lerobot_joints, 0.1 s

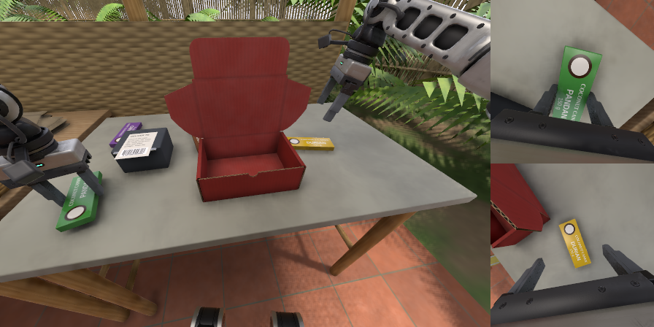R joints 103 27 -85 47 -75 98 -58, 591 -201 917, 4 26 -96, 99 -14 0, 110. L joints 119 87 -111 120 -85 96 -117, 335 383 810, 0 0 -100, -51 86 0, 54. Torso joints 224. Base. Head 3 41. Camera 124 4 1104, 75 4 -66, 5 -100 0
{"right_j1.pos": 103.1, "right_j2.pos": 26.6, "right_j3.pos": -85.5, "right_j4.pos": 47.3, "right_j5.pos": -74.9, "right_j6.pos": 97.7, "right_j7.pos": -57.7, "right_grip.pos": 100, "left_j1.pos": 119.1, "left_j2.pos": 87.2, "left_j3.pos": -111.3, "left_j4.pos": 119.7, "left_j5.pos": -85.2, "left_j6.pos": 96.2, "left_j7.pos": -116.9, "left_grip.pos": 49, "t1.pos": 223.6, "forward.pos": 0.0, "left.pos": 0.0, "turn_left.pos": 0.0, "pan.pos": 2.8, "tilt.pos": 41.3}

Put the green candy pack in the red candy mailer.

{"right_j1.pos": 103.1, "right_j2.pos": 26.7, "right_j3.pos": -85.5, "right_j4.pos": 47.3, "right_j5.pos": -74.9, "right_j6.pos": 97.7, "right_j7.pos": -57.7, "right_grip.pos": 100, "left_j1.pos": 121.6, "left_j2.pos": 83.9, "left_j3.pos": -107.2, "left_j4.pos": 120.2, "left_j5.pos": -80.2, "left_j6.pos": 100.8, "left_j7.pos": -108.3, "left_grip.pos": 40, "t1.pos": 223.7, "forward.pos": 0.0, "left.pos": 0.0, "turn_left.pos": 0.0, "pan.pos": 2.8, "tilt.pos": 41.3}
